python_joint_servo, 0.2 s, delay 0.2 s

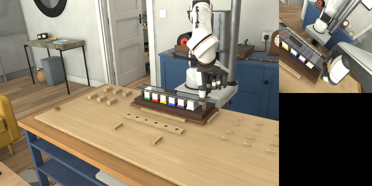R joints -26 32 73 -44 142 145, 496 238 943, 0 -1 -100, -99 -12 0, 7, tips 22 45 154, 26 85 156, 9 63 95, -14 59 84, -31 58 76. Torso joints 407. Base. Camera 1372 619 1358, -71 -60 -37, -62 78 -7
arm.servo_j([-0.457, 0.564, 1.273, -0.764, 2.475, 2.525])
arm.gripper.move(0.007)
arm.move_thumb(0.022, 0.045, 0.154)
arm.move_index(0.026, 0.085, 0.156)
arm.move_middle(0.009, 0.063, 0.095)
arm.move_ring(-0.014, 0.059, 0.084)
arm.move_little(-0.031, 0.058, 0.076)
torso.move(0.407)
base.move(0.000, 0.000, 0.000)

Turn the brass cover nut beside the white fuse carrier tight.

arm.servo_j([-0.470, 0.568, 1.268, -0.814, 2.499, 2.441])
arm.gripper.move(0.012)
arm.move_thumb(0.023, 0.042, 0.154)
arm.move_index(0.025, 0.088, 0.156)
arm.move_middle(0.009, 0.063, 0.096)
arm.move_ring(-0.014, 0.058, 0.085)
arm.move_little(-0.030, 0.058, 0.077)
